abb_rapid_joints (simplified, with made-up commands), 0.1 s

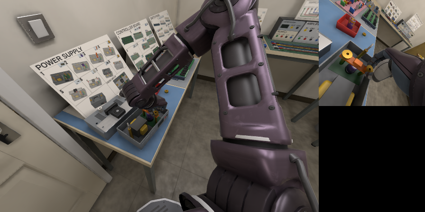R joints 131 29 -145 126 84 -78 152, 429 -208 84, 0 0 -100, 37 -93 0, 18, tips 13 24 104, 21 54 106, 5 54 105, -9 36 47, -18 35 43. Torso joints 599. Base. Head -31 46. Camera 121 -43 482, 60 -36 -72, -51 -86 0
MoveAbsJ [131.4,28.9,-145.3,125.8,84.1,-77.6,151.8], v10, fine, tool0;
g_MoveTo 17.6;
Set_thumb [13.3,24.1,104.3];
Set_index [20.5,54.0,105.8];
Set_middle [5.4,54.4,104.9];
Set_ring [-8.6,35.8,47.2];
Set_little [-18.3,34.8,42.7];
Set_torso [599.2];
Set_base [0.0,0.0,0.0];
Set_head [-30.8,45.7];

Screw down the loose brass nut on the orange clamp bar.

MoveAbsJ [135.6,38.8,-147.4,134.3,66.2,-71.0,131.8], v400, fine, tool0;
g_MoveTo 22.6;
Set_thumb [12.8,21.0,104.2];
Set_index [20.5,56.9,105.7];
Set_middle [5.4,57.5,104.9];
Set_ring [-8.9,35.3,47.1];
Set_little [-17.9,34.8,42.6];
Set_base [0.1,-0.1,0.0];
